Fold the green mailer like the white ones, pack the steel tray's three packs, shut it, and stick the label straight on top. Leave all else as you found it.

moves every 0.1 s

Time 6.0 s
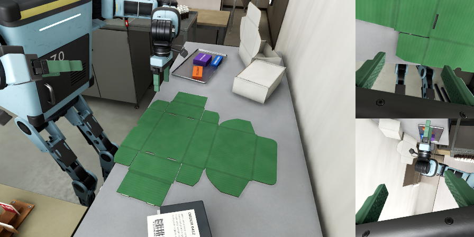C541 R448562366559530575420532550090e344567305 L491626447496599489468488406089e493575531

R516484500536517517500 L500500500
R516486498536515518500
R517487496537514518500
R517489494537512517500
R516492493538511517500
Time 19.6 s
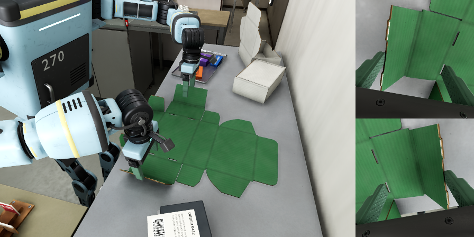C541 R487632356503600509469510405091e416574316 L518632447497599490469490405092e494576525

R513496535504500499500 L488497465497501501500e506500477
R512504532505500499500 L489505467495501502500e504503480
R511512529507500498500 L490512470493500502500
R510517526508500497500 L492518474492500503500
R507520519508500498500 L494520481492500503500
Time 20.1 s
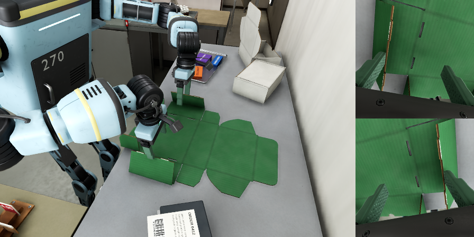C541 R492632372506598516470517406090e423577323 L512632431495599484469483406090e497577514

R506518513507500498500e499511502 L496518486493500503500
R504504507 L498505492495500501500
R499500501 L499500500498500500500
R496495492498500501500 L502494510502501499500
R493490483495500502500 L506489518506500498500
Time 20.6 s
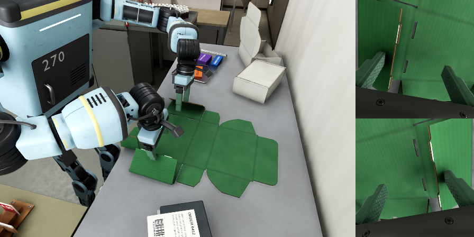C541 R493636374507598521470522407090e423579323 L512635429493598479469478407090e496580515

R491489477493500502500 L508489523507500498500
R491491475494500502500 L508491524506500498500
R495489481496500502500 L509489517504500498500
R502485489498500500500 L510485506502500498500
R511485493499500499500 L514485498
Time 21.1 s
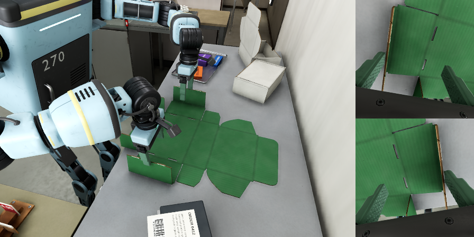C541 R491629364505599512469513406090e420574320 L517629438497599488469488406090e496575519

R520488493499500500504 L519489492500500499504
R534494492e524492519 L531494485500500500500e504492476
R544500490499500501505e532493528 L540499480501500501503
R541504492 L536504480
R531510495499500501500 L526510483502500500500
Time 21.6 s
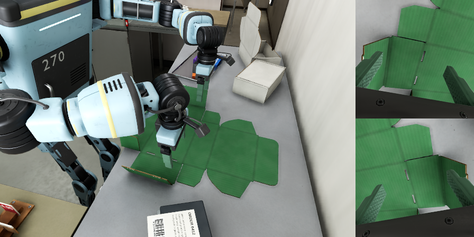C541 R509626360504599511469511405098e433571331 L533626431496599489469489406097e498572505

R519521497498500501500 L516521489502500499500
R510532500 L508531494
R504525500 L503525498501500499500
R501509500499501500503 L502508499501500499503
L500500499
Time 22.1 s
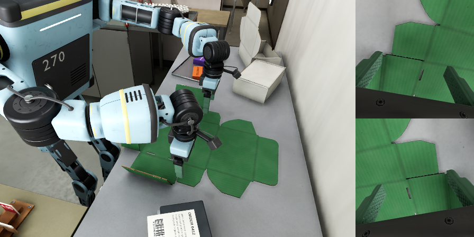C541 R514636360502600509469509405098e437575338 L538636428497600492469491405098e498576497

hold
hold
hold
R501514500 L501514500
R502526500 L501527499
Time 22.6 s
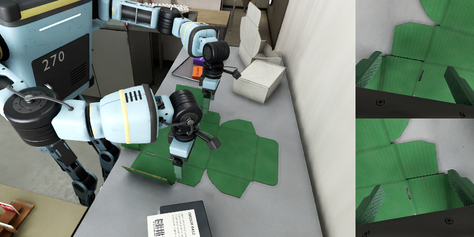C541 R514638360503600508469509405101e438576339 L538638428498600492469491405100e497577497

R501529500 L500529499
R501521500 L501521499
R500517500 L500516500
R500513501 L500513500
R501507501 L500507499
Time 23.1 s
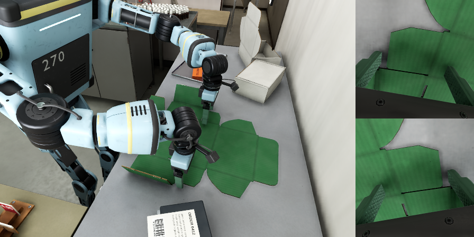C541 R515649360502600508468509405100e438582342 L538649427497600492469492405100e496583495

R501504503 L499504497e500498498
R502504506 L498503494
R503504509 L496503491
R504503511e503499503 L496502490
R504502510e502498502 L497501491
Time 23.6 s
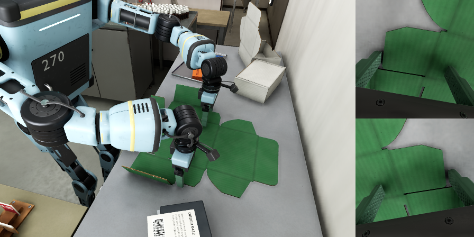C541 R515650361502600506468506405102e439581344 L538650426498600494469493405101e496582492

R503496508e500498499 L497496493
R502490507504500498500e497497495 L498489494496500501500
R502481507509500496500 L498481494490500503500
R502475508515499494500 L497476493484501506500
R502475509522499492500 L496476492479501508500
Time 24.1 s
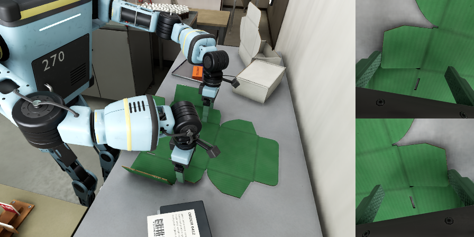C541 R516644362504599513468514406102e437579340 L538644425496599486469485406102e497581497

R503475509524500490500 L496474491476500509500
R504479511519500492500 L495478489480500507500
R505485513512499495500 L494485487487500504500
R504493512507499498500 L495493488
hold
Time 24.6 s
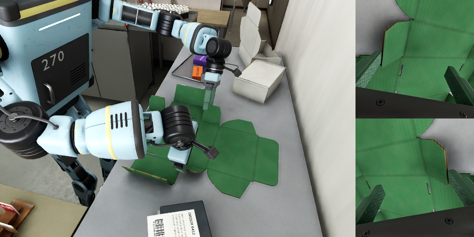C541 R516633365514590541471543414101e432581334 L537633422487590459472457414101e496582505

hold
L497504494497501502500
hold
hold
R505498514501500499492 L495499487499500501492
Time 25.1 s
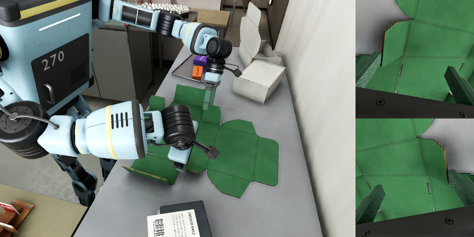C541 R516633365514590541471543414101e432581334 L537633422487590459471457414101e496582505

R507495521500500500474 L492496480500500500474
R509498525498499501500 L490498476502501499500
R508507523497500502474 L491507477503501499470
R508513521498500502500 L492513479502500500500
R507517518500500501480 L493518482501500501480
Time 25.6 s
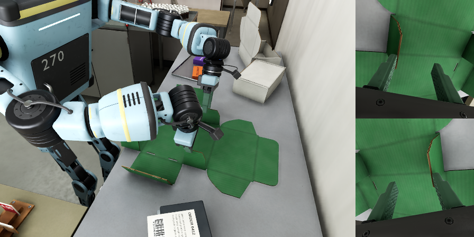C541 R520630375512593534471536412055e438578340 L533630412489593465470464412056e497579495

R505522514501500500500 L495523486499500501500
R506519513504500498494e502508506 L496520485495500501494e497509494
R505515512507500497500 L496514487492500502500
R503518510508500497500 L495517490492500503500
R502518508507500497500 L497518492493499503500
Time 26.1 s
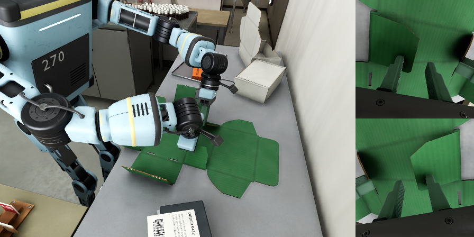C541 R522641382514590542472544415035e439584345 L531641405486590458471456415035e495585492

R503516506506500498500 L499516494494500502500
R502513504504500499500 L499513497496500501500
R501509502 L499510498
R500506501
R500504501 L499505499
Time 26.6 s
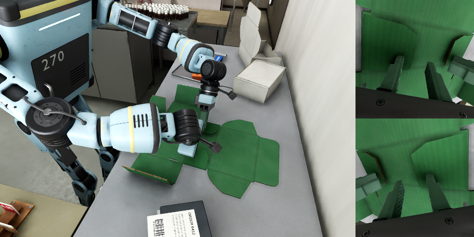C541 R523645384516587547473550418035e438587346 L530645403485587453472450418035e494589491

R499496498497500502500 L500497502503500500500
R497487495493500503500 L502487506507500498500
R496478490490500504500 L504478510511500496500
R494476487488500505500 L504476513513500495500
R494482486486500505500 L505482515514500495500
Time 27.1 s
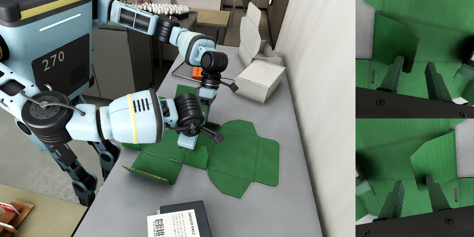C541 R521638380511593534470536411036e440581345 L531637407489593466470464411035e496582491

R495489484485500505503 L507489517515500495503
R498497482485500506500 L510496516515500495500
R500502479486500506504 L514501516514500495504
R502507477487500506500 L517507516514500495500
R504508477488500505500 L518508514513500495500
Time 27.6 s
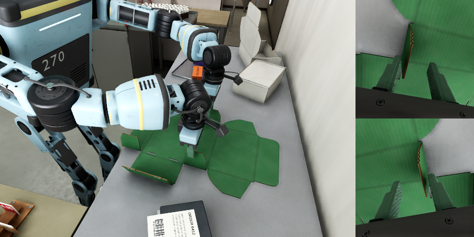C541 R521636369502600507468508405042e444574350 L538636416498600493468492405042e496576485

R503506485492500503500 L512506509508500497500
hold
R500501500499500500500
hold
R500502500500500500493
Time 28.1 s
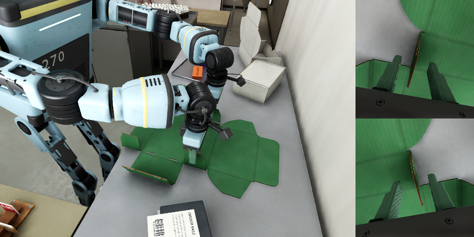C541 R522637365500600500468500405042e446574354 L541637419500600500468500405042e496575482

R501509499
R503515499500500500492
R503514499
R502508500500501500472
R501504500
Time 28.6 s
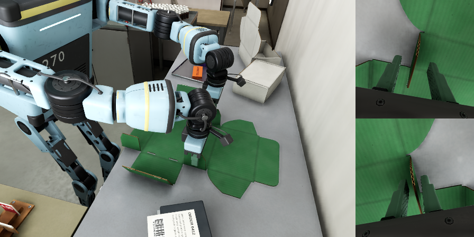C541 R523642365500600500468500405014e447576358 L541637419500600500468500405042e496575482

R500502500500500500500 L500500500
hold
R500500500500500499500 L500500500500500500497
R499498500498500495500e492498479 L498499500501500502500
R498496500496500491500 L496497501501500503500
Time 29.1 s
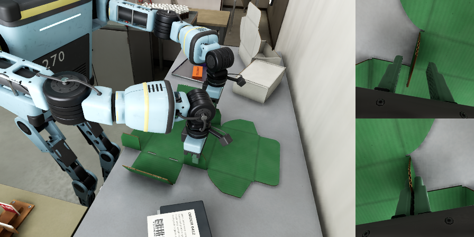C541 R523642365503600499468500405002e446576354 L540637419499600500468500405039e495575481

R496495501495500487500 L495496501501501504496
R495493502494500484500 L493496502502501506500
R494493502494500483500 L492496502502500506497
R494494503494500483500 L492497503503500505500
R494496503494499483500e483497477 L491498503503500506497
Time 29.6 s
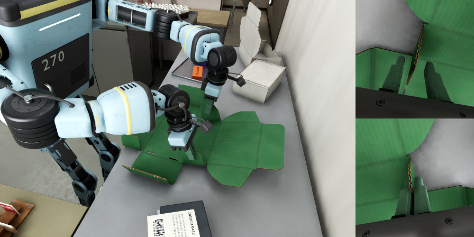C541 R520639366530595489467500406002e435575336 L537635420490599503468500405032e495574479

R494496503493499483500 L491498503502500506500
R493496503493500483500 L491499504502500505496
R492497504493500483500 L491500504502500506500e500498499
R492498503493500483500 L491500504502500506497
R493499502494500484500 L492500503502500505500
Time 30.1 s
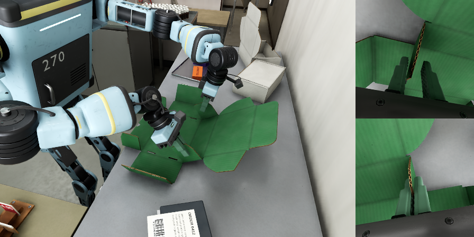C541 R516637367558579480468500405002e428577327 L532634422479598507468500405022e495574478

R495499501495500488500 L494501502502500504478
R498500501498500494500 L497501501
hold
R501500500
R501500500499500499528
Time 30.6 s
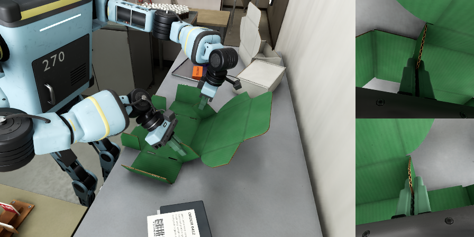C541 R514637368566571478468500405002e426579326 L530634422476597509467501406002e495574477

hold
hold
hold
hold
hold
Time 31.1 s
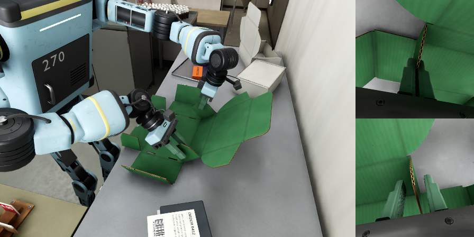C541 R515637368567571477468500405030e426579326 L530634422475596509467501405002e494574476

R496493501501500501500 L499501500498499496500
R491482503502500504500e499485495 L496502501496499491500
R485471506502500506500e498478494 L494502503494500486500
R477467510503500507500e496477493 L492503504493500483500
R470472512503500507504e494481492 L491504504493500482500
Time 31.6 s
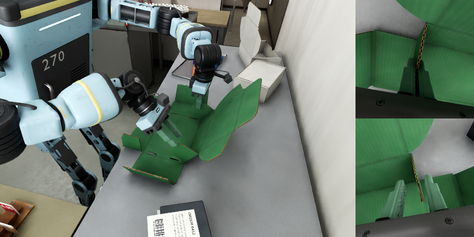C541 R506624371561577480468500405030e425571323 L527635423497600501468500405002e497574491

R465487513502500506500e493491492 L490505504493500482500
R460500514501500504508e491500492 L491505503494500482500
R455509517e491506493 L491505503494500483500
R454512517500500502503e492508495 L491505503494500483500
R458514516e494510497 L492507503494501482500
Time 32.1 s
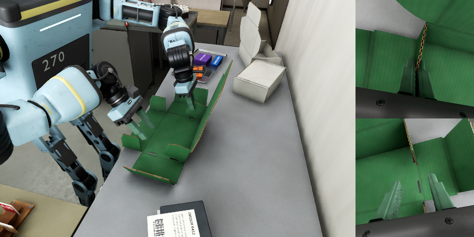C541 R483626378556581481468500405042e420571319 L522638425530595490468500405002e498576506

R464515514501501501500e496511499 L493507503494501482500
R469520512501501502500 L494509502494500484500
R474522510 L495508502495500487500
R477526509 L497508501497500491500
R482524507 L498509500498500495500
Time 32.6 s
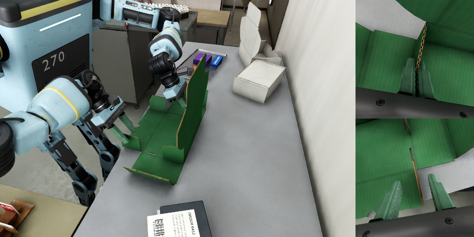C541 R467637384555582481468500405042e418580319 L519641426552584482468500405002e496581512

R489516504500500501500 L499510500499500497500
R496508502 L499513501
R500503500
hold
hold
hold
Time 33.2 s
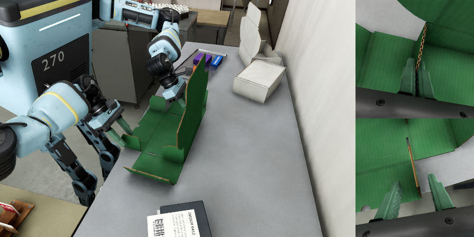C541 R465640384554582481467500405042e418583320 L519641426554582481468500405002e496582512

hold
hold
R502499499
hold
R502499499
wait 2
R502500499500499500484
R502501498500498500460
R502501498500499500465
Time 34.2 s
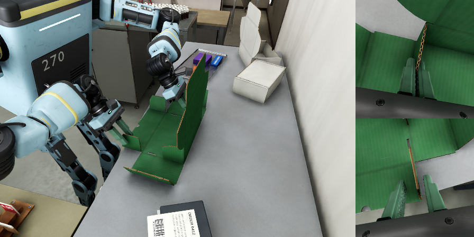C541 R466640384554582482469500405021e417583320 L519641426554582481468500405002e496582512

hold
hold
R502499500501500501500
R505496498504500510500e503486498
R509493497507500519500
